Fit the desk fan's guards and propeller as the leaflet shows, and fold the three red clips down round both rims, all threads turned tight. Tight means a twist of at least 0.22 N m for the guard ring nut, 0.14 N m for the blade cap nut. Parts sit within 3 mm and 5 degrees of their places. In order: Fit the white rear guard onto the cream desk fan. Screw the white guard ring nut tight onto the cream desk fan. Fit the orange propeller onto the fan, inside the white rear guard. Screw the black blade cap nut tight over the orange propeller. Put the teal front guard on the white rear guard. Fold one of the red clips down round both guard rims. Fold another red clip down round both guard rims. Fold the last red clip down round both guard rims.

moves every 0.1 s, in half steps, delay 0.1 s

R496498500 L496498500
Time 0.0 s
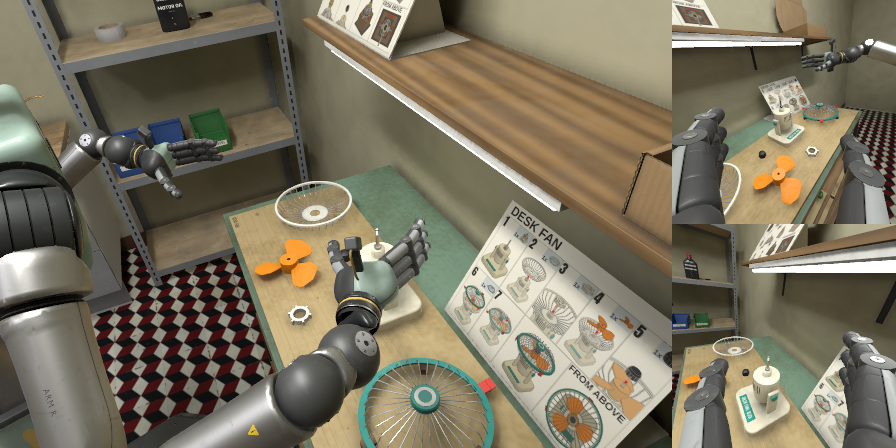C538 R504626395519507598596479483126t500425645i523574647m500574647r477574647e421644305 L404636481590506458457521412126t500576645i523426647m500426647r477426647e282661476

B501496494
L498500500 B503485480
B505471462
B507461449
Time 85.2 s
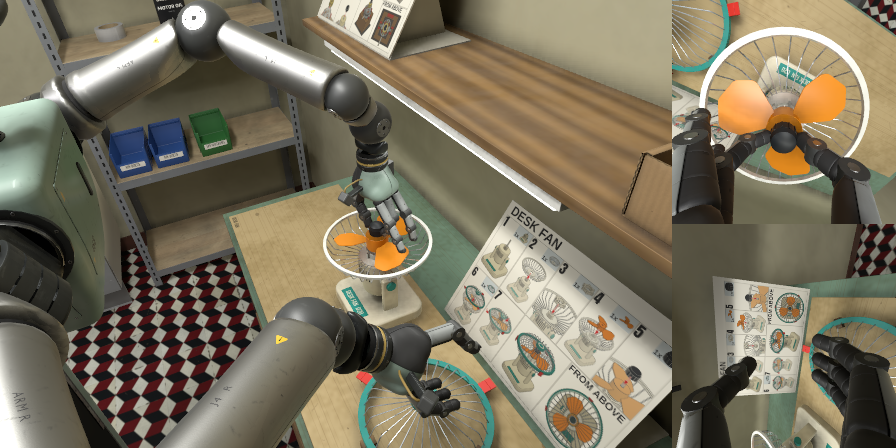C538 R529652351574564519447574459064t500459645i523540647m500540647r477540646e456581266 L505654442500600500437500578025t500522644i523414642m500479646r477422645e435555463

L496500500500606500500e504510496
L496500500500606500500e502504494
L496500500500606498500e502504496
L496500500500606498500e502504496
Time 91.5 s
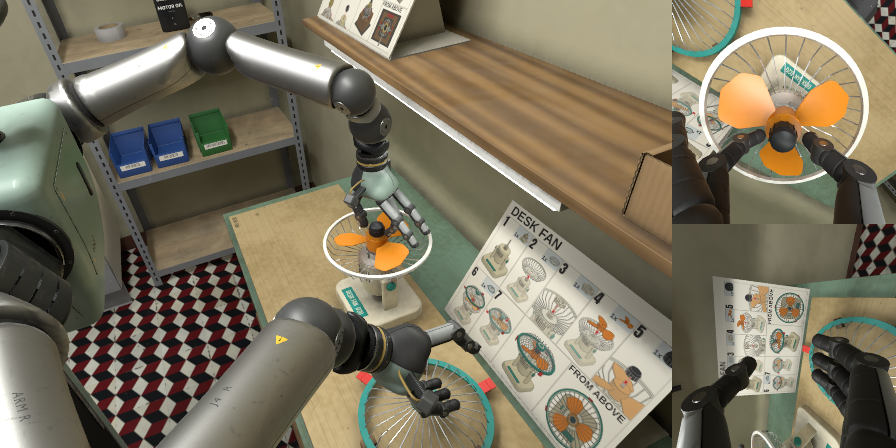C538 R529652351574564519447574459064t500459645i523540647m500540647r477540646e456581266 L505654442500600500418500557042t500531645i523397629m500471647r477398629e436562467

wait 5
L496498502
hold
hold
L496498502t500496500m500504500
Lt500494500m500505500
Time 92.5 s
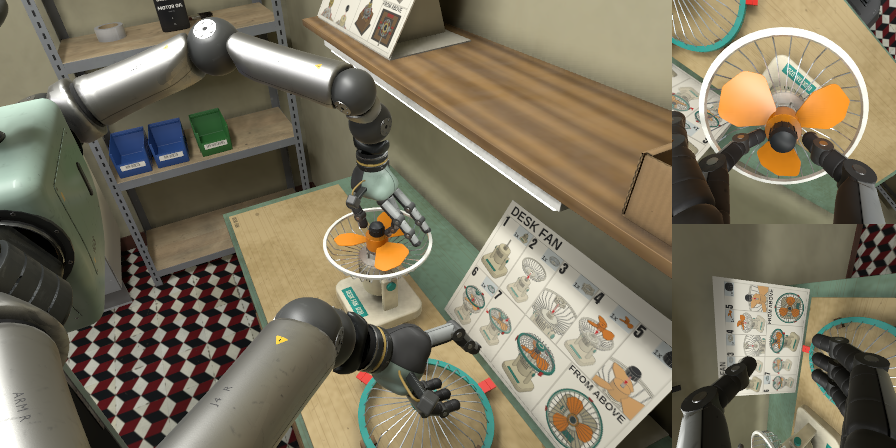C538 R529652351574564519447574459064t500459645i523540647m500540647r477540646e456581266 L505654442500600500417500555041t500530645i523397629m500471647r477398629e436563467

Lm500505500
L496498502t500494500m500505500
Lt500496499m500505499
Lt500487496i500503503m500519494r500504503
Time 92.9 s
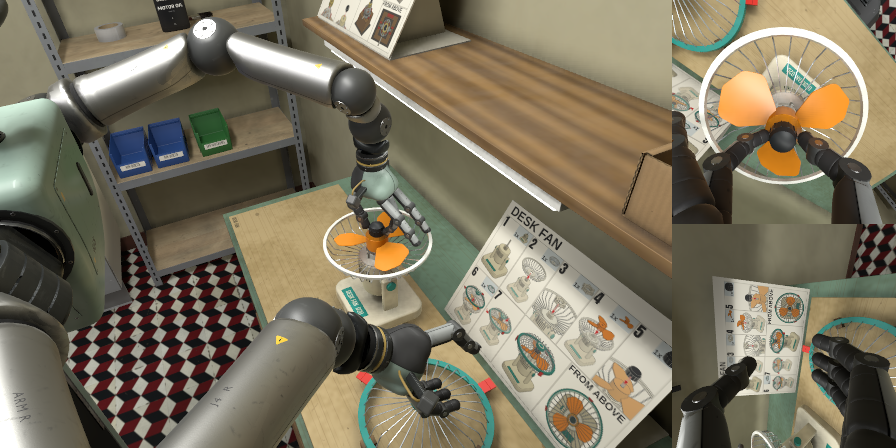C538 R529652351574564519447574459064t500459645i523540647m500540647r477540646e456581266 L505654442500600500417500555030t500524645i523397629m500476647r477398629e436563467

Lt500483493i500506505m500527488r500506505
Li500506505m500526489r500506505
L496496502500514500500t500484494i500506505m500525490r500506505
L496496502500538500500i500506505r500506505
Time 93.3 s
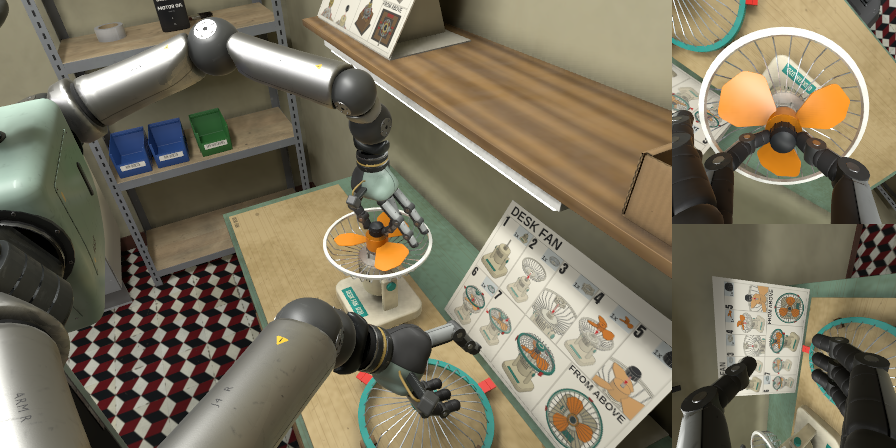C538 R529652351574564519447574459064t500459645i523540647m500540647r477540646e456581266 L505654442500600500417500556025t500522644i523403633m500479646r477403634e436563467

L496496502500564498500t500485495i500507505r500507505
L496496502500586498500i500507505m500524491r500507504e497476486
L496496502500598500500i500507504r500507504
L496498500500602500500i500507504r500507504
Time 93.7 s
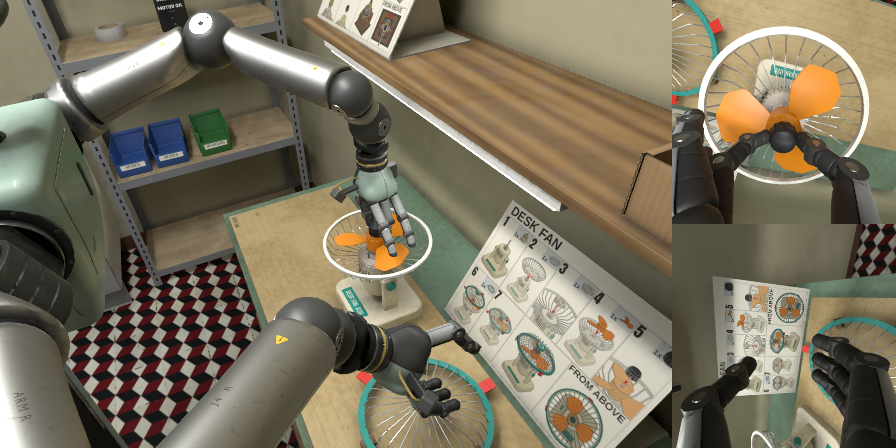C538 R529652351574564519447574459064t500459645i523540647m500540647r477540646e456581266 L505654442500600500449500586025t500522644i523409639m500479646r477411639e436560466

L496498500500602500500t500486495i500506503m500523491r500507504
L494498500500602500500t500487495i500506503m500521492r500507504e499490488
L494498500500604498500t500487496i500505503m500520493e502500494
L494498500500602498500t500488496i500505502m500519493r500503501e502506500
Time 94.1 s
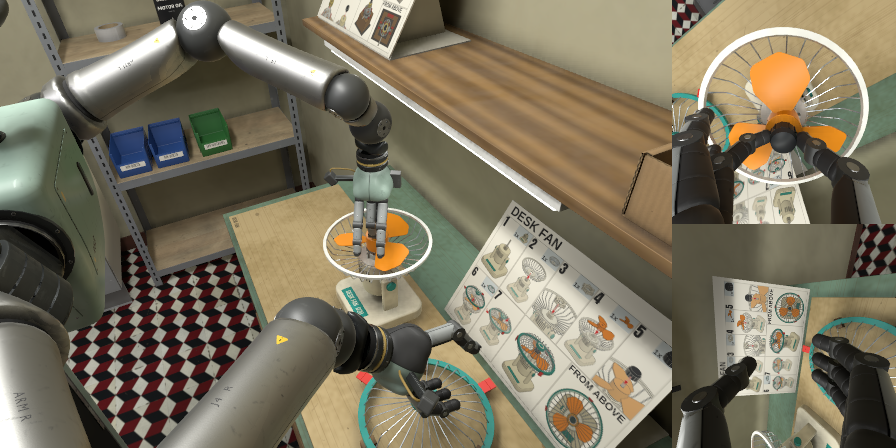C538 R529652351574564519447574459064t500459645i523540647m500540647r477540646e456581266 L505654443500600500532500595025t500522644i523418643m500479646r477419644e435555463

L494498500500602500500e504510496
L494498500500602500500m500518494r500501500
L494498500500604500500t500488496m500517494r500501500e503502492
L494498500500604500500e504508494
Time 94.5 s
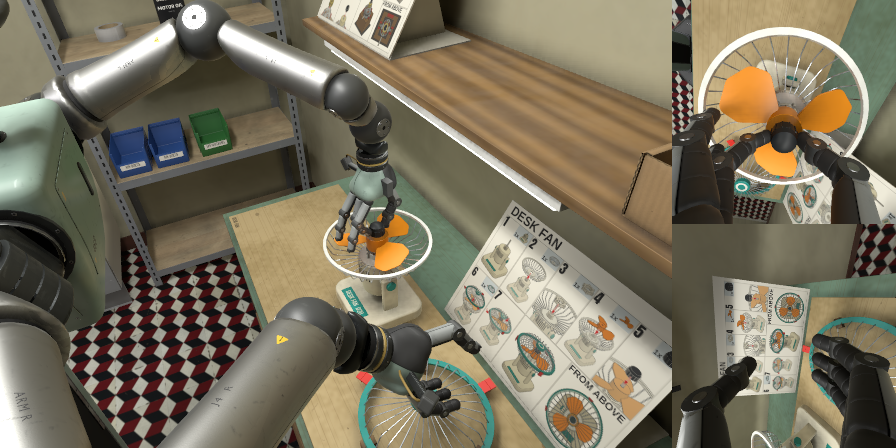C538 R529652351574564519447574459064t500459645i523540647m500540647r477540646e456581266 L505654443500600500589500545025t500523645i523422645m500479646r477422645e435555464

L494498500500602500500e502506496
L494498500500602498500t500488496m500516494e504506496
L494498500500602498500e502504496
L494498500500602500500e502504494
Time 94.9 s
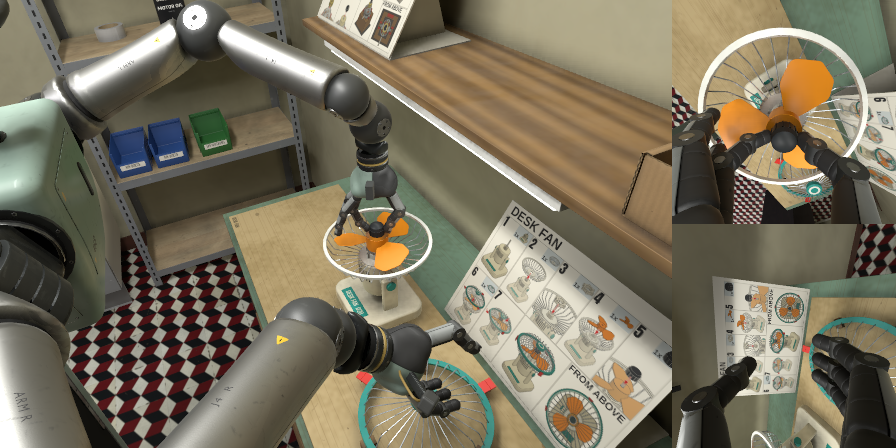C538 R529652351574564519447574459064t500459645i523540647m500540647r477540646e456581266 L506654443500600500595500470026t500523645i523422645m500479646r477423645e435555464

L494498500500602500500e505506492
L494498500500602500500e502506494
L492498499500602498500e504508498
L492498499500602498500e504506496
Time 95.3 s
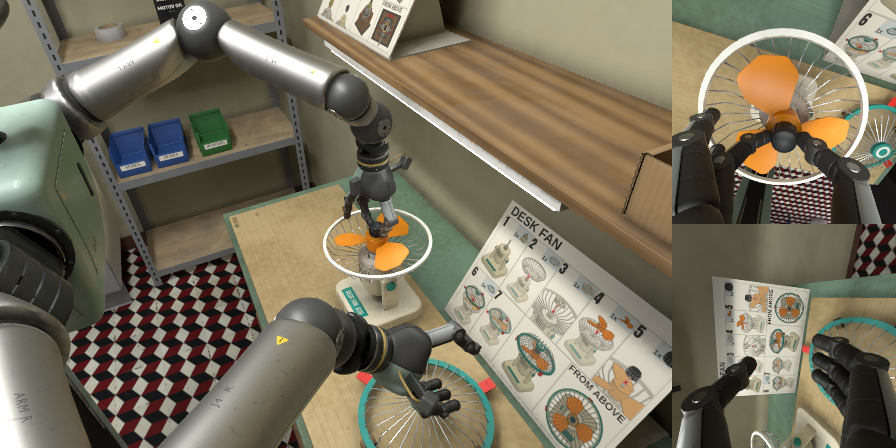C538 R529652351574564519447574459064t500459645i523540647m500540647r477540646e456581266 L506654443500600500547500412026t500523645i523422645m500479646r477423645e435555463

L494498500500600500500e503502492
L492498499500602500500
L492498499500592500500
L492498501500576498500
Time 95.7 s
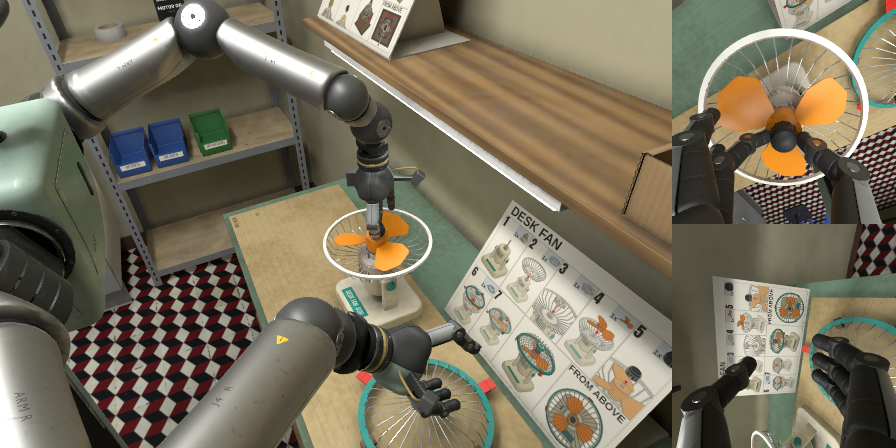C538 R529652351574564519447574459064t500459645i523540647m500540647r477540646e456581266 L506654442500600500473500404026t500523645i523422645m500479646r477423645e434554463

L494498502500552500500
L494498502500522500500t500488496m500519493
hold
L494498502500500500500
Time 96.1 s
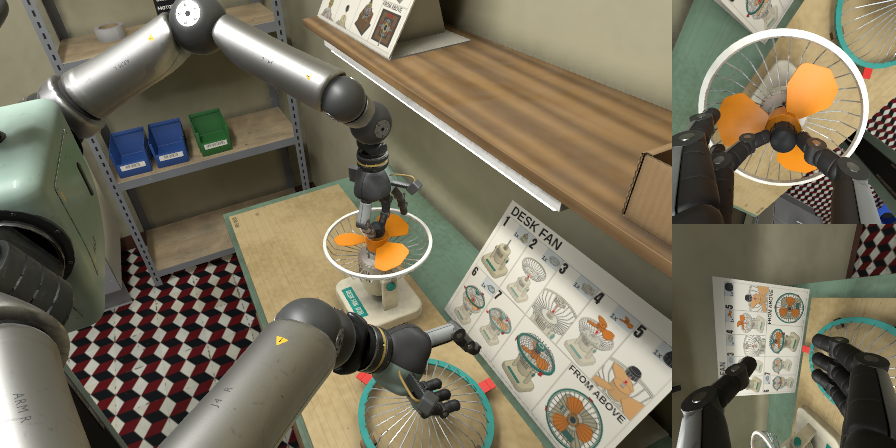C538 R529652351574564519447574459064t500459645i523540647m500540647r477540646e456581266 L506654442500600500445500417026t500522645i523422645m500479646r477423645e434551461

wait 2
Lt500494498m500510497
Lt500501500m500501500
Lm500499500
Lt500501500
Lt500501500m500500499
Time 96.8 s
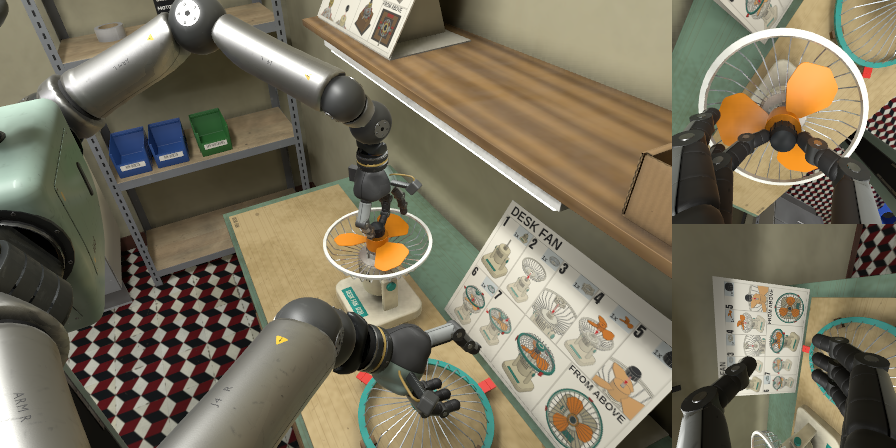C538 R529652351574564519447574459064t500459645i523540647m500540647r477540646e456581266 L505654442500600500444500417029t500523645i523422645m500477647r477423645e434551460

Lt500502500i500498499m500500499r500498499
Lt500505500i500497499m500496500r500497499
Lt500506500i500488494m500494500r500486493
Li500486492m500495500r500483491
Li500487492m500498500r500484490
L496498502500486500500i500487491r500489492
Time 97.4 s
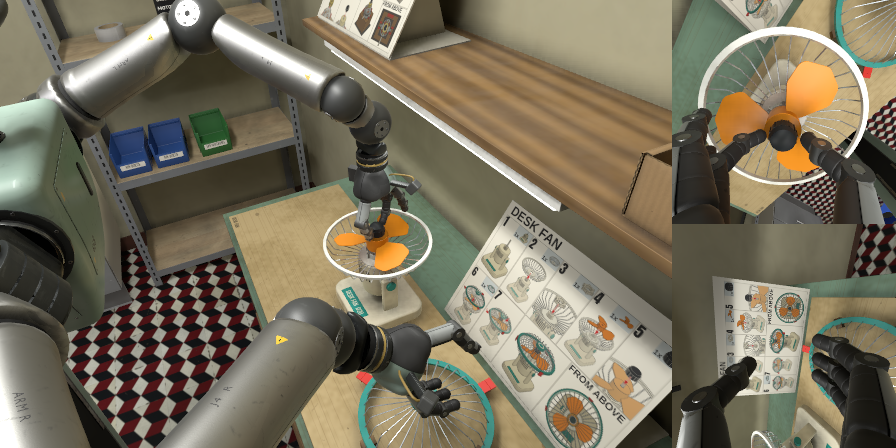C538 R529652351574564519447574459064t500459645i523540647m500540647r477540646e456581266 L505654442500600500445500417040t500529645i523412640m500471646r477411639e434551461

L496498502500462500500i500490492
L498498502500436500500
L498498502500412500500i500498498r500496497
L496498502500402500500i500498498
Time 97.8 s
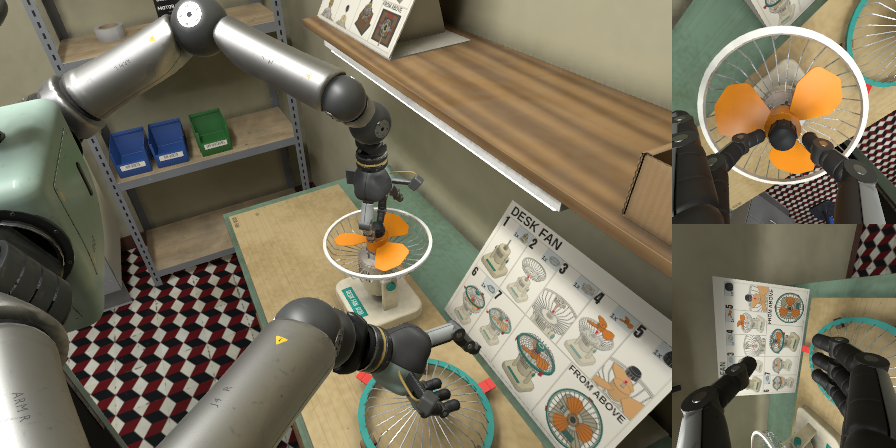C538 R529652351574564519447574459064t500459645i523540647m500540647r477540646e456581266 L505654442500600500469500405041t500530645i523401632m500471646r477400632e434553462

L496500502500398500500
L498498502500398500500r500498498
L496498502500398500500i500497498
L496498502498398500500r500497497
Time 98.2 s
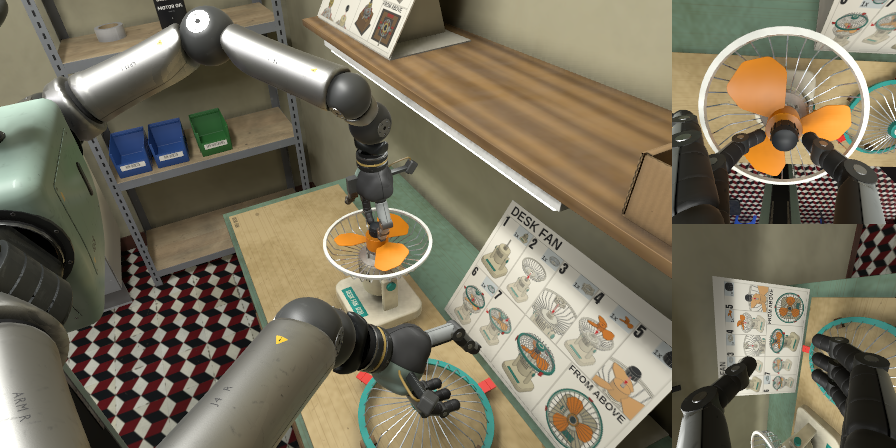C538 R529652351574564519447574459064t500459645i523540647m500540647r477540646e456581266 L505654442500600500543500410041t500530645i523402634m500471646r477399631e435558465

L496498502498398500500i500496496
L496498502500398500500i500497497e506516496
L496500502500398502500e503502490
L496498502500398500500e503498490
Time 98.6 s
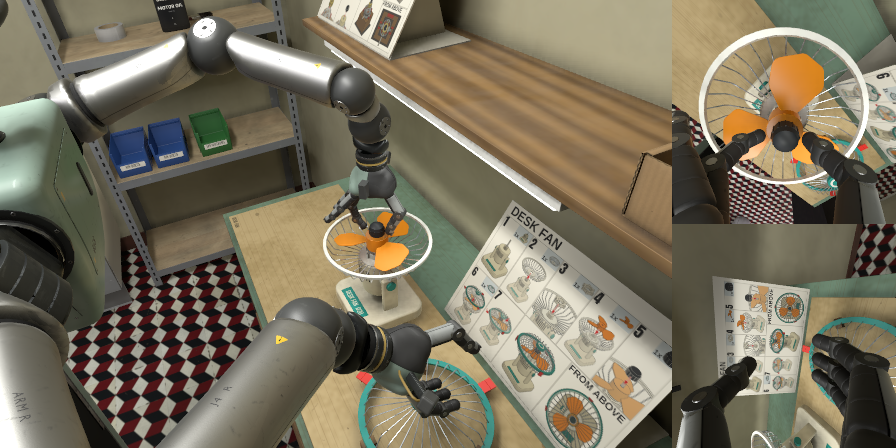C538 R529652351574564519447574459064t500459645i523540647m500540647r477540646e456581266 L505654443500600500590500457041t500530645i523400631m500471646r477400631e436563468

L496498500500398500500e502504494
L496498500500398500500e505508492
L496498502500398500500e505506492
L496498502498400500500e504506494
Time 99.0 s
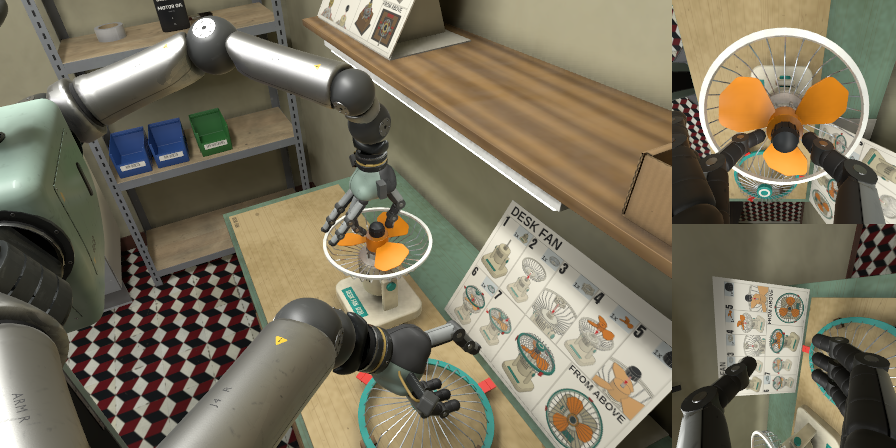C538 R529652351574564519447574459064t500459645i523540647m500540647r477540646e456581266 L505654442500600500591500541041t500530645i523398629m500471646r477400631e436563467

L496498502498400500500e502502494
L496498502500398500500e503498490
L496498502500398500500e505504492
L496500500498398500500e504506494
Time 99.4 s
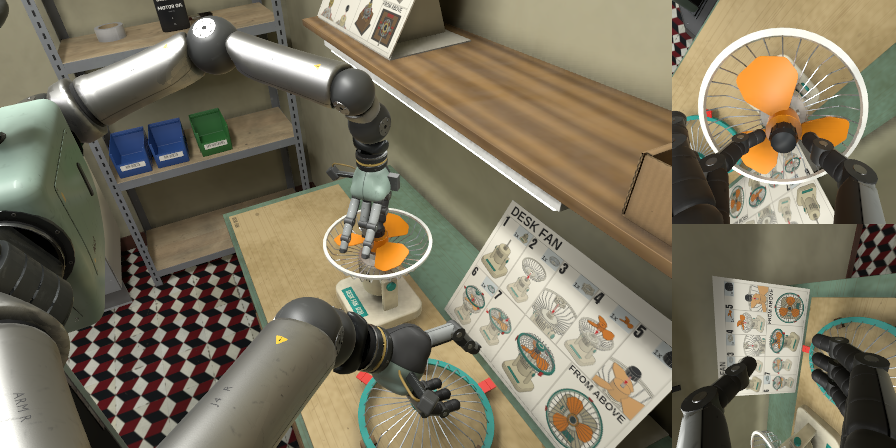C538 R529652351574564519447574459064t500459645i523540647m500540647r477540646e456581266 L505654443500600500537500593041t500530645i523398629m500471646r477400631e436562467

L496500502498396500500e502502494
L496498502500398500500e503500490
L496498500500398500500e505508492
L496498500498406500500e504506494
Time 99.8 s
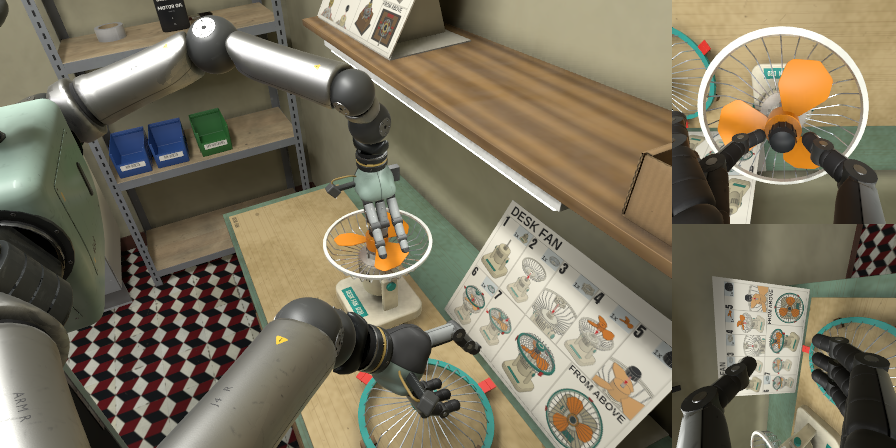C538 R529652351574564519447574459064t500459645i523540647m500540647r477540646e456581266 L505654443500600500471500596041t500530645i523398629m500471646r477400631e436562467

L496498502498424500500
L496498504500448500500e502504494
L496498502500476500500
hold
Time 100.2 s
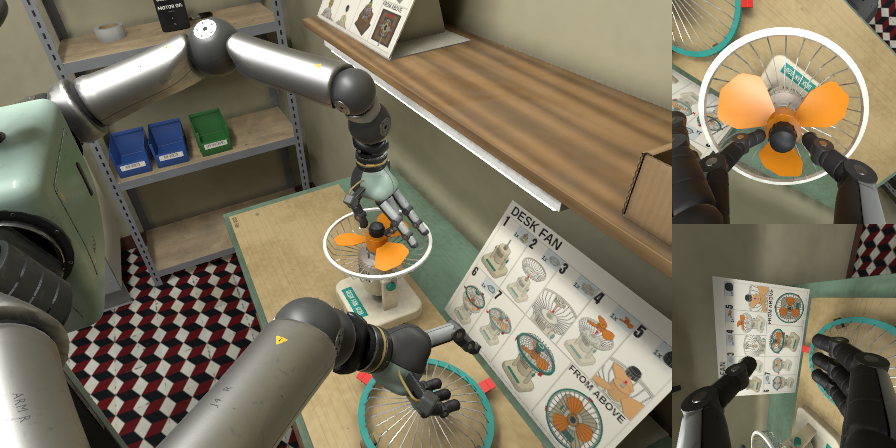C538 R529652351574564519447574459064t500459645i523540647m500540647r477540646e456581266 L505654442500600500418500557041t500530645i523398629m500471646r477400631e436563467

hold
hold
Lt500497500m500503500r500498498
Lt500495500m500504500
Lm500504500
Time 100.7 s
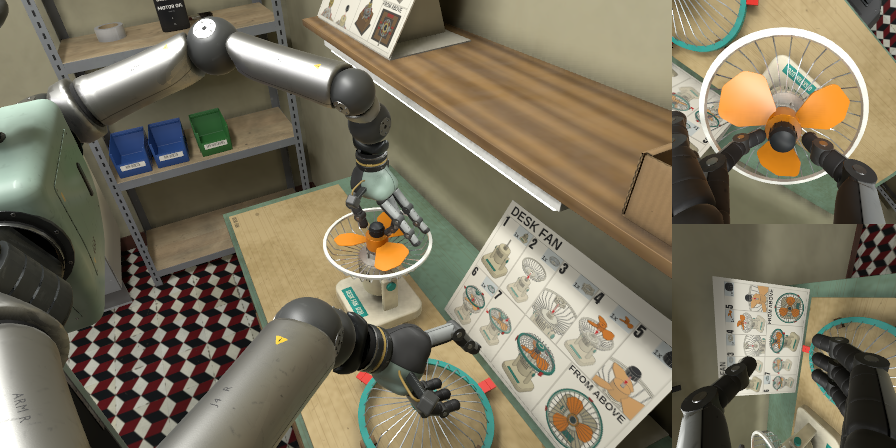C538 R529652351574564519447574459064t500459645i523540647m500540647r477540646e456581266 L505654442500600500416500555040t500530645i523398629m500472646r477400631e436563467

Lt500495500m500504500
Lt500495500m500504500
Lm500504500
Lt500497499m500505499
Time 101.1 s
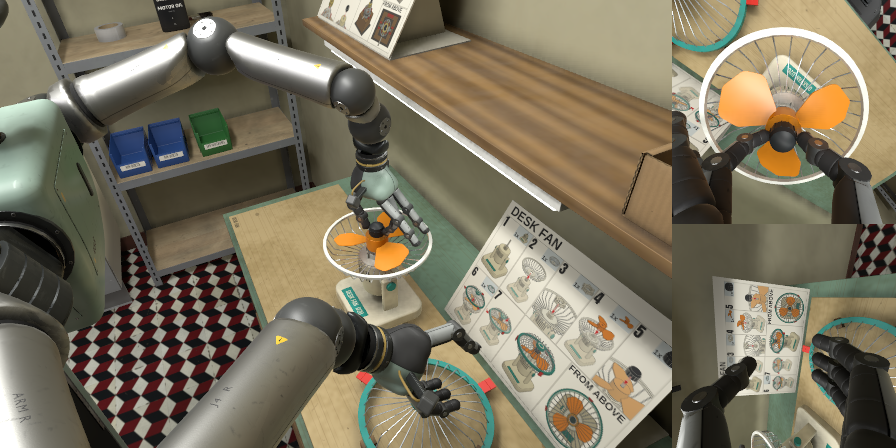C538 R529652351574564519447574459064t500459645i523540647m500540647r477540646e456581266 L505654442500600500416500555029t500523645i523398629m500476647r477400632e436563467

Lt500488496i500504504m500519493r500500499
Lt500479491i500506505m500532485r500503502
Lt500479491i500506505m500533484r500505504
L496498502500514500500t500479491i500506505m500532485r500505504
L496498502500538500500t500480492i500506505m500531486r500503502
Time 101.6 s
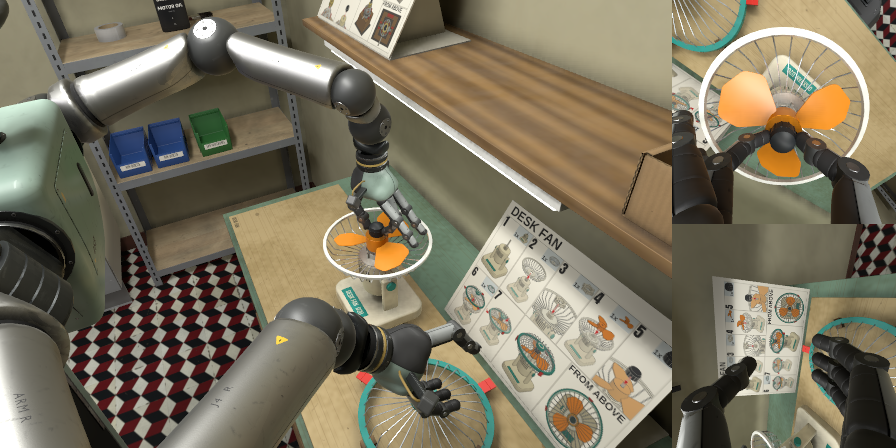C538 R529652351574564519447574459064t500459645i523540647m500540647r477540646e456581266 L505654442500600500416500555025t500521644i523403634m500479646r477406637e436563467

L496496502500564500500t500481493i500507505m500530487r500502502
L496498502500588500500r500502501
L496498500500600498500
L496498500500600498500t500482493i500504502m500529488e495472482
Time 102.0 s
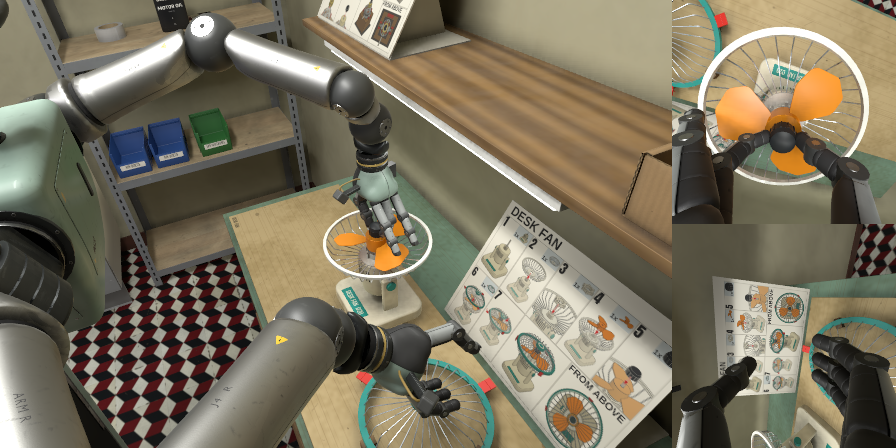C538 R529652351574564519447574459064t500459645i523540647m500540647r477540646e456581266 L505654443499600500449500586025t500521644i523410639m500478646r477410639e436560466

L496498500500600500500t500482493i500504503m500528488r500498499
L496498500500602500500t500483494i500505503m500527489e501494488
L494498500500604500500i500503502m500526490e502504496
L494498500500602500500t500483494i500500499m500525490e502506498
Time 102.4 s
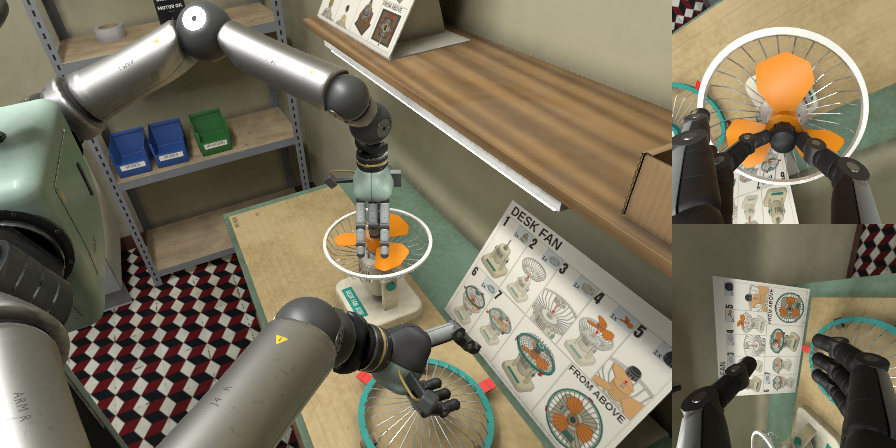C538 R529652351574564519447574459064t500459645i523540647m500540647r477540646e456581266 L505654443500600500523500597025t500522644i523414642m500479646r477413642e435555464

L494498500500602498500t500484494i500500499m500524490e502502496
L494498500500602498500t500485494i500501500m500522491e502502494
L494498500500602500500t500485495i500505502m500521492e504508494
L494498500500602500500t500486495i500506503m500520492e504508496
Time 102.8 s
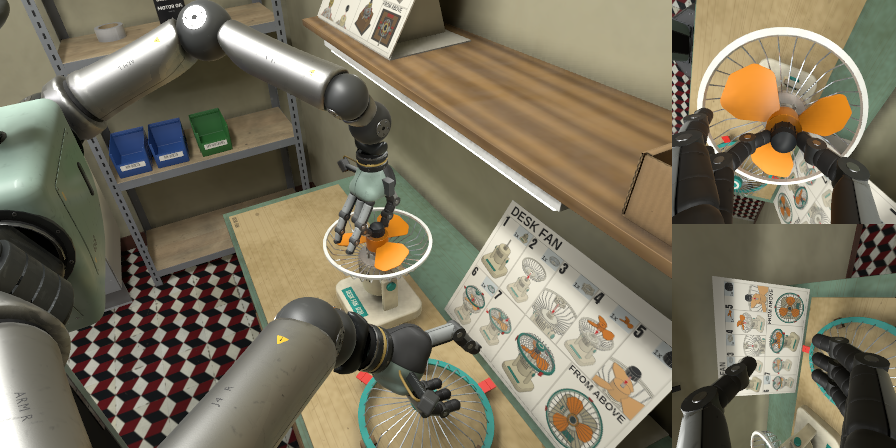C538 R529652351574564519447574459064t500459645i523540647m500540647r477540646e456581266 L505654443500600500585500553025t500522645i523416642m500479646r477412640e434555464

L494500500500600500500t500485495e504508496
L494498500500602500500e502504494
L494498500500602500500e503502492
L494500500500602500500e502504494
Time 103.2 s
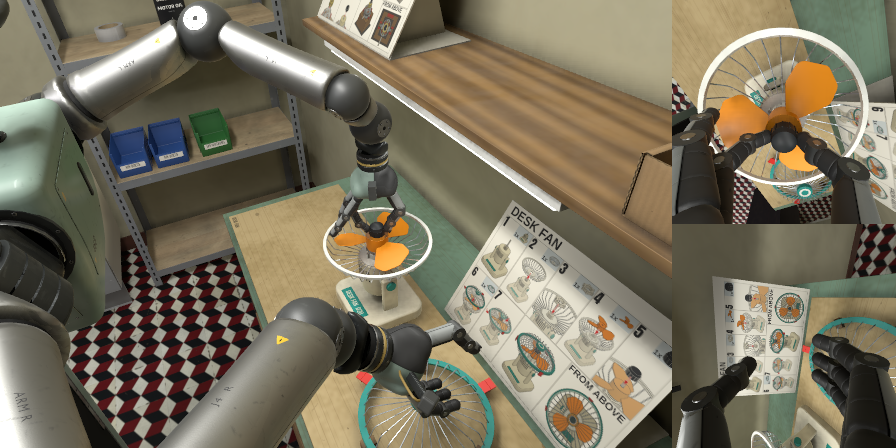C538 R529652351574564519447574459064t500459645i523540647m500540647r477540646e456581266 L506654443500600500598500480025t500523645i523422645m500479646r477412640e435555464

L492498499500602500500e502506496
L492498499500602500500e502508498
L492500499500602500500e502506496
L492500499500602498500e504504494
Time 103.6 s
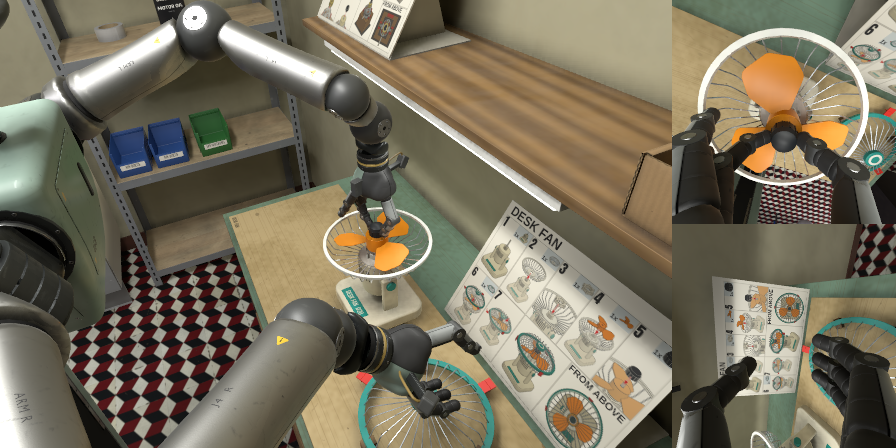C538 R529652351574564519447574459064t500459645i523540647m500540647r477540646e456581266 L506654443500600500555500417025t500523645i523422645m500479646r477412640e435555464

L492498499500602498500e504504494
L492498501500602500500e503498488
L492500501500594500500
L492500501500578500500
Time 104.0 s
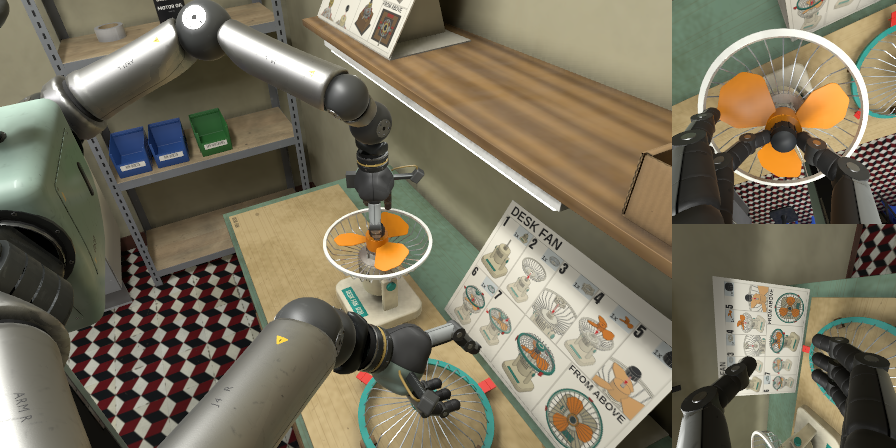C538 R529652351574564519447574459064t500459645i523540647m500540647r477540646e456581266 L506654442500600500482500402025t500522645i523422645m500479646r477412640e434554463

L492498501500552500500
L494498502500522500500
hold
hold
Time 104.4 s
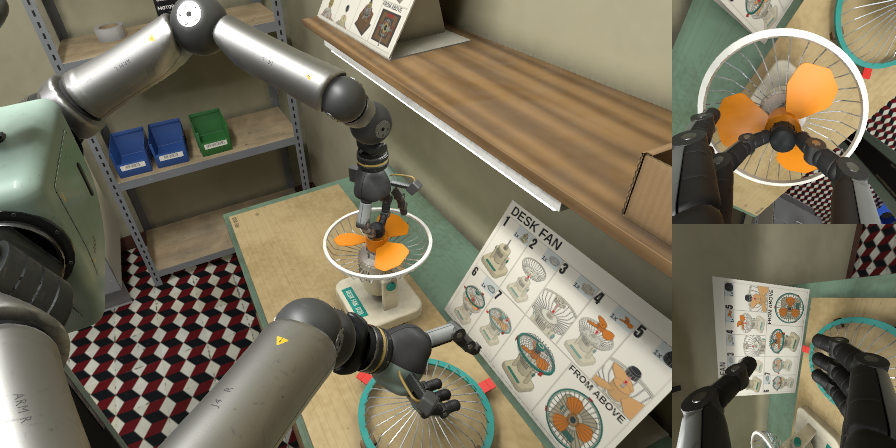C538 R529652351574564519447574459064t500459645i523540647m500540647r477540646e456581266 L506654442500600500445500417025t500522645i523422645m500478646r477412640e434552461

Lt500493498m500511497
Lt500499500m500501500
Lt500501500m500499500
hold
Lt500501500
L496500502t500501500m500500499
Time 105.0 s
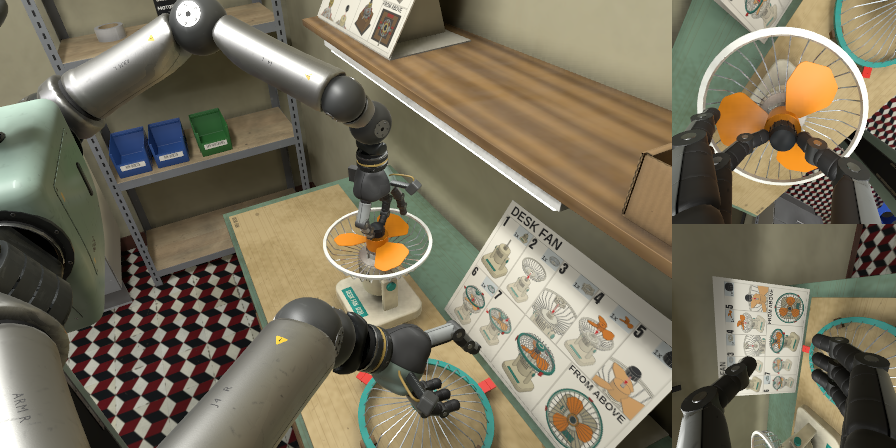C538 R529652351574564519447574459064t500459645i523540647m500540647r477540646e456581266 L505654442500600500445500417030t500523645i523422645m500476646r477412640e434552461

Lt500506500i500498499m500496500
Lt500508500i500487493m500494500r500493495
Lt500506500i500484491r500491493
Lt500503500i500482488m500498500r500493495
L496498502500486500500i500488491
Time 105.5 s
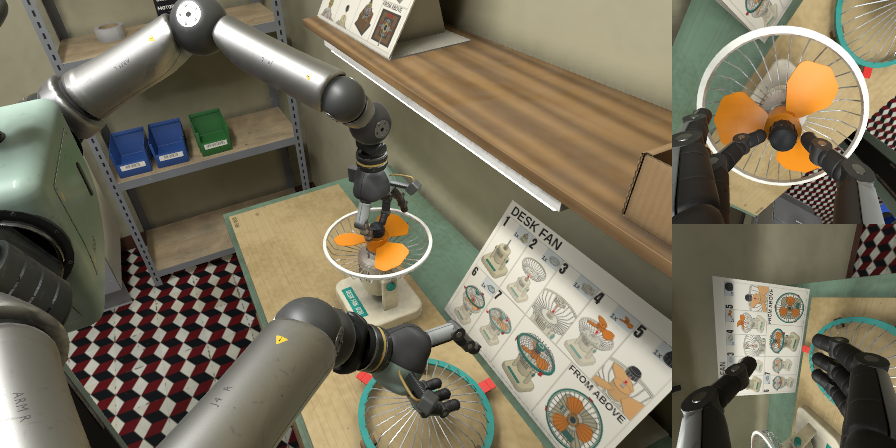C538 R529652351574564519447574459064t500459645i523540647m500540647r477540646e456581266 L505654442500600500445499416040t500530645i523412640m500471646r477407637e434552461

L498498502500462500500i500491493r500496497
L498498502500436500500r500496496
L498498502500414500500r500496496
L496498502500402500500i500499499r500496497
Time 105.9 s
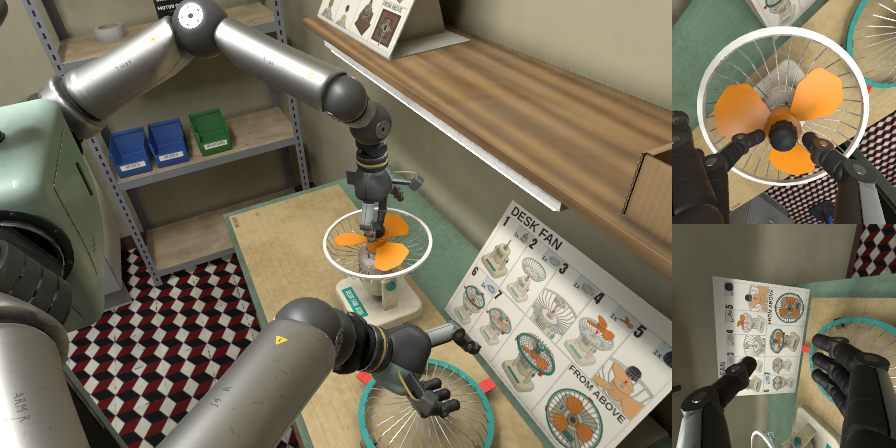C538 R529652351574564519447574459064t500459645i523540647m500540647r477540646e456581266 L505654442500600500470500405042t500530645i523398630m500471646r477403634e434554462

L496498502500398500500r500497497
L496498502500398500500
L496498502500400500500r500496497
L496498502500398500500r500496497
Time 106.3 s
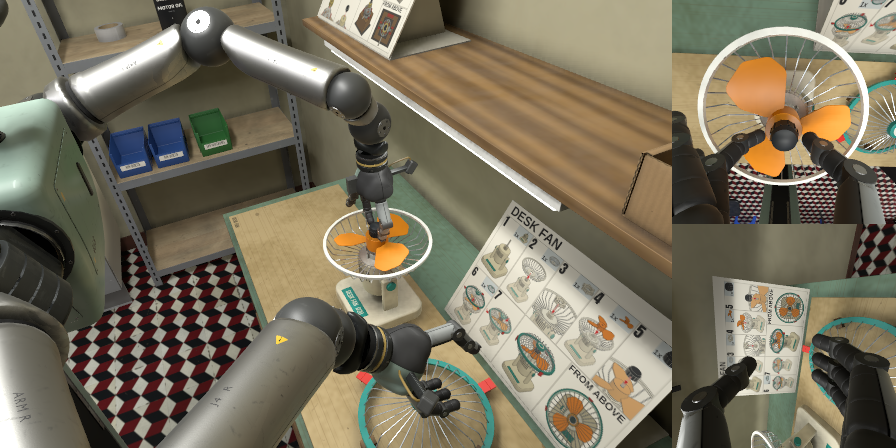C538 R529652351574564519447574459064t500459645i523540647m500540647r477540646e456581266 L505654442500600500543500410042t500530645i523398629m500471646r477404635e435559466

L496500502500398502500
L498500502500398500500r500496496e504514496
L496500502500400500500r500496497e500498494
L496496502500398500500e501496492
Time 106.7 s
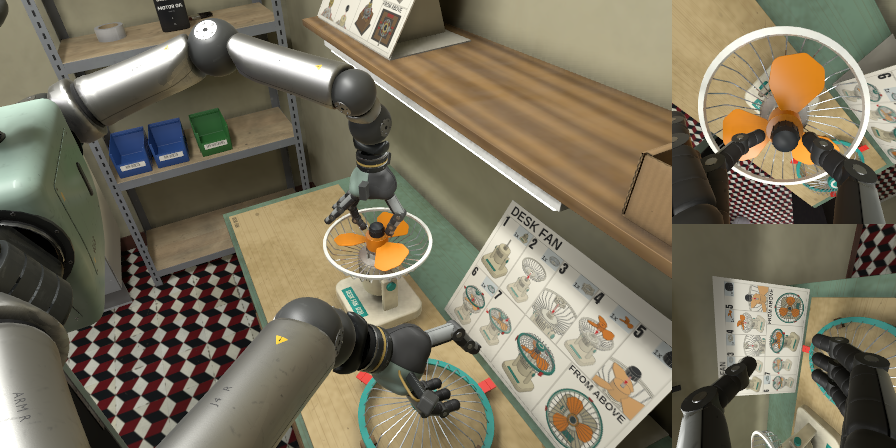C538 R529652351574564519447574459064t500459645i523540647m500540647r477540646e456581266 L505655442500600500590500457042t500530645i523397629m500471646r477401632e436563467

L496496500498398500500
L496498502498398500500e504506494
L496500504500398502500e501496490
L496498500500398500500e503498490
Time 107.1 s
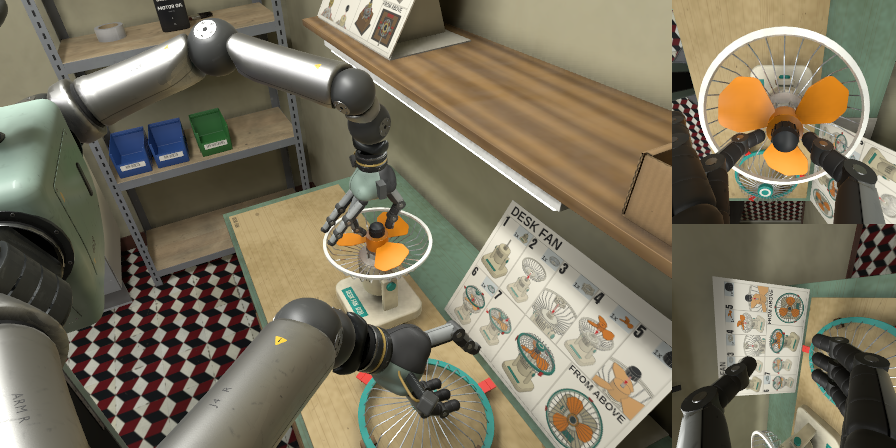C538 R529652351574564519447574459064t500459645i523540647m500540647r477540646e456581266 L505654443500600500591500540042t500530645i523397629m500471646r477398629e436563468

L496498500500398500500e502504494
L496500502500398500500e502506494
L496498502498398500500e504506494
L496498500498398500500e502504496
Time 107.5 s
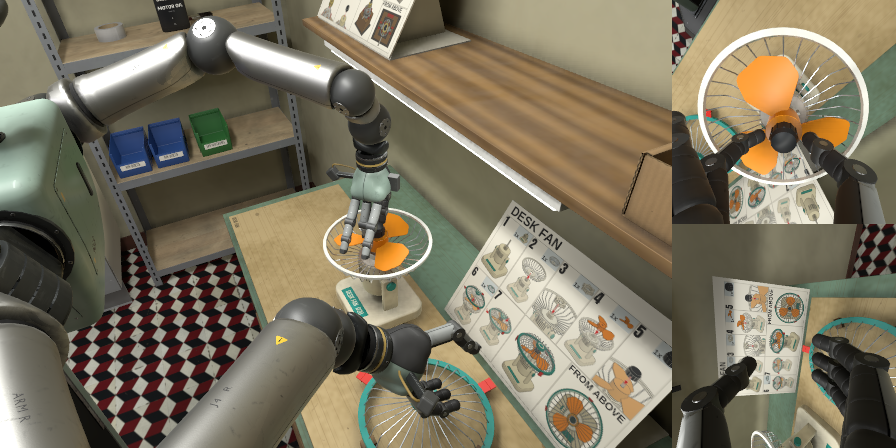C538 R529652351574564519447574459064t500459645i523540647m500540647r477540646e456581266 L505654443500600501537499593042t500530645i523397629m500471646r477398629e436563467

L496498502500398500500e503502492
L496500502500400500500e505504490
L496498500498398500500e504506494
L496498500498408500500e505504492
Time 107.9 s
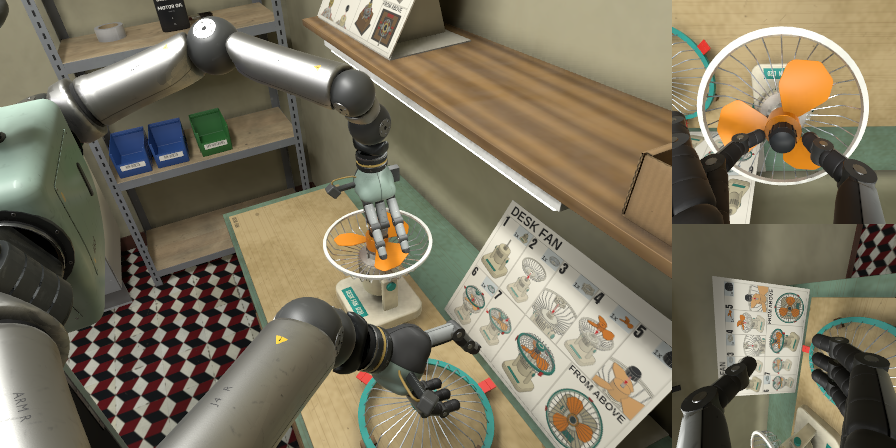C538 R529652351574564519447574459064t500459645i523540647m500540647r477540646e456581266 L505655443500600501470499596042t500530645i523397629m500471646r477398629e436563467

L496498502500424500500
L496498502500448500500
L496498504500476500500
hold
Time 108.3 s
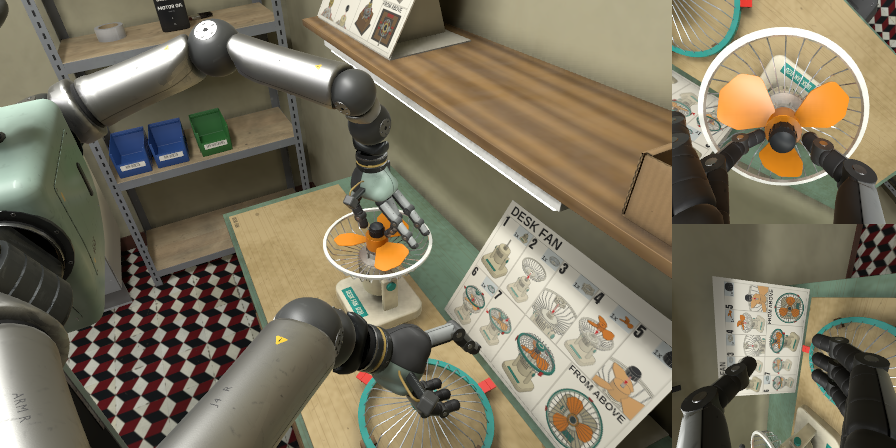C538 R529652351574564519447574459064t500459645i523540647m500540647r477540646e456581266 L505654442500600500420500560042t500530645i523397629m500471646r477398629e436564467

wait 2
Lt500496500m500503500
Lt500493500m500506500
Lt500490500m500509500
Lt500495500m500510500
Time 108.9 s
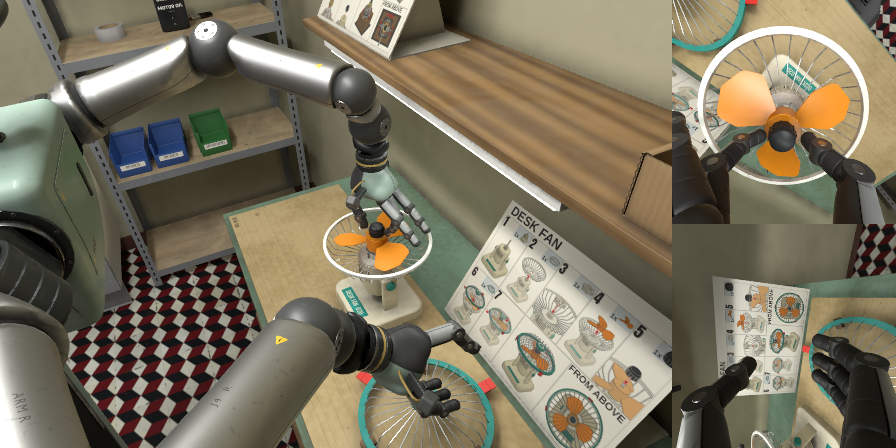C538 R529652351574564519447574459064t500459645i523540647m500540647r477540646e456581266 L505654442500600500417500555036t500528645i523397629m500473646r477398629e436564468

Lt500495500m500499500
Lt500494498i500501501m500509497r500501501
Lt500481492i500504504m500528487r500505504
Lt500471485i500506505m500544475r500506505
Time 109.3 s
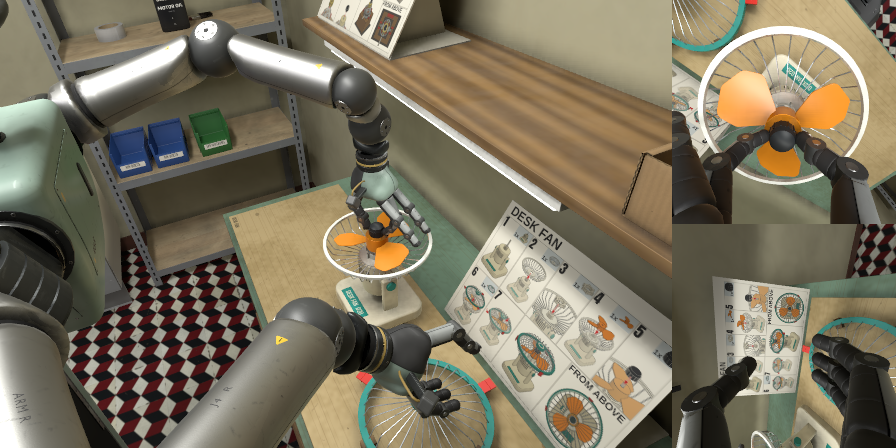C538 R529652351574564519447574459064t500459645i523540647m500540647r477540646e456581266 L505654442500600500417500555027t500522645i523398629m500477646r477398630e436564468

L496498500500514500500t500469483i500507506m500547471r500506505e501494490
L496496500500538500500t500469483i500508506r500506505
L496496500500566500500t500469484i500505504r500506505
L496496500500588500500i500504503r500507505
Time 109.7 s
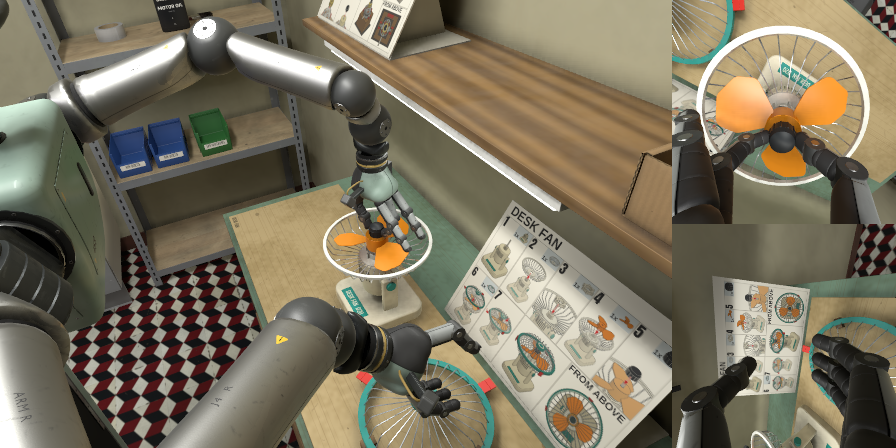C538 R529652351574564519447574459064t500459645i523540647m500540647r477540646e456581266 L505655443500600500429499570024t500520644i523407637m500478646r477405636e436563467

L496496500500600498500i500504503r500506504e497476484
L496496500500604498500
L494496498500604500500i500502501r500503502
L494496498500604500500r500504502e501490484
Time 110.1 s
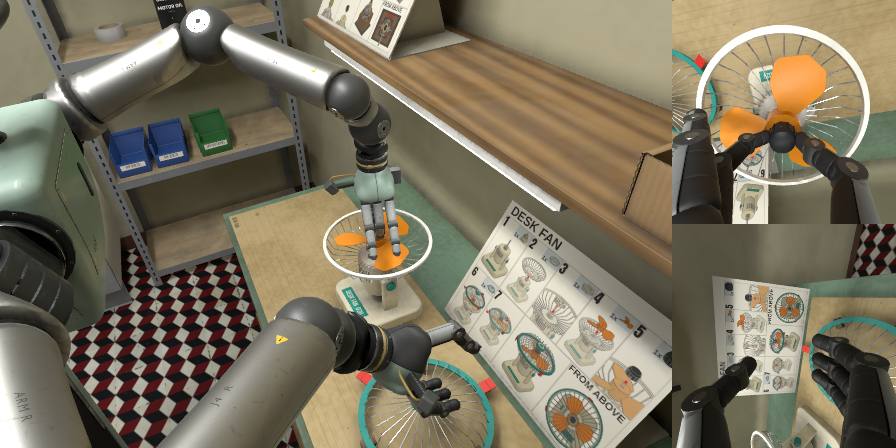C538 R529652351574564519447574459064t500459645i523540647m500540647r477540646e456582266 L505655443500600500496500600024t500520644i523411640m500479646r477412640e435558465

L494496500500606500500e503498490
L494496500500604500500e502504494
L494496498500604498500r500503502e502504496
L492496497500602498500e502502494
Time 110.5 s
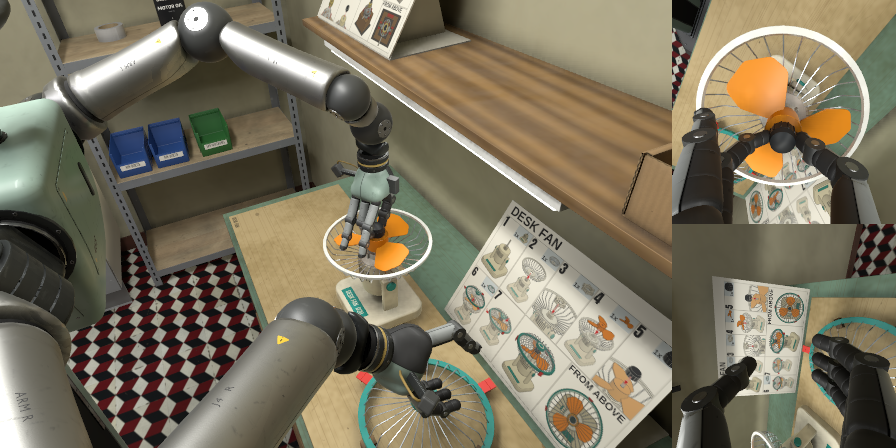C538 R529652351574564519447574459064t500459645i523540647m500540647r477540646e456581266 L506655443500600500568500573024t500520644i523416643m500479646r477416642e435556464

L492496499502604498500e505504492
L494498500502604500500m500545472r500501500e505508492
L494498500500604500500r500499499e504506494
L492498499500602500500e500502496
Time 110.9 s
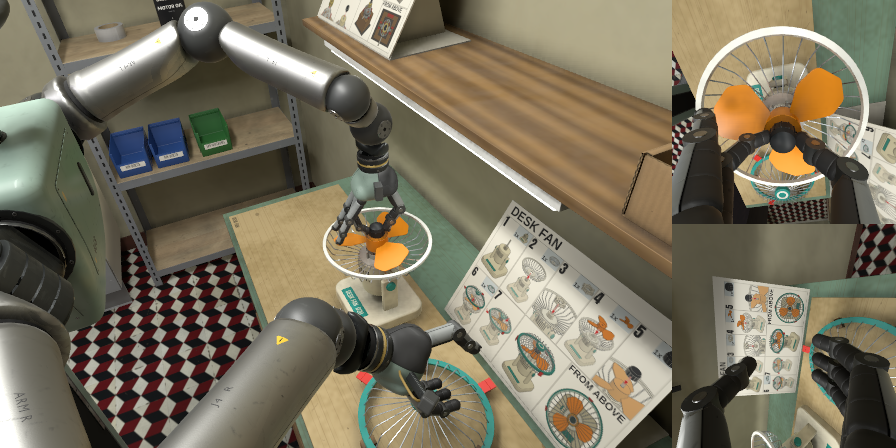C538 R529652351574564519447574459064t500459645i523540647m500540647r477540646e456581266 L506655443500600500599500513024t500521644i523416643m500479646r477418644e435556464

L492498501500604498500r500502501e502502494
L492498501500604498500e502504496
L492496501500592500500e504508496
L492496501500572500500e504506496
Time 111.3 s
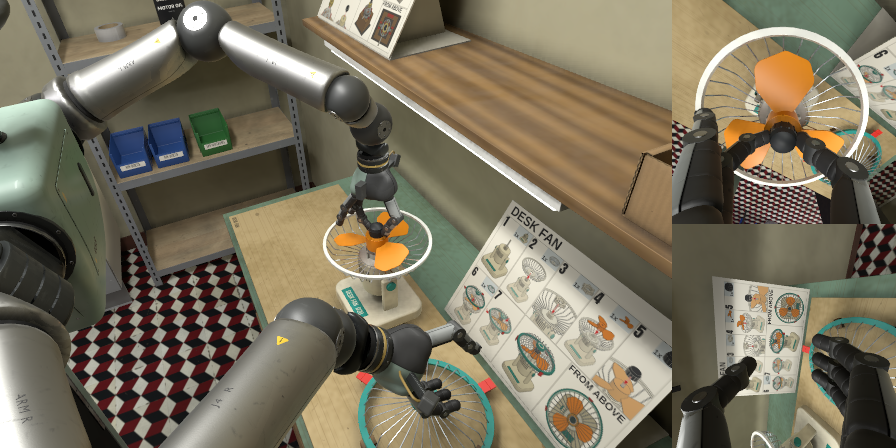C538 R529652351574564519447574459064t500459645i523540647m500540647r477540646e456581266 L506655442500600500574500433024t500521644i523416643m500479645r477419644e435555463

L492498501500560498500e502502496
L494496504500556498500e502504496
L494496504500556500500
L494496506500554500500e504508498
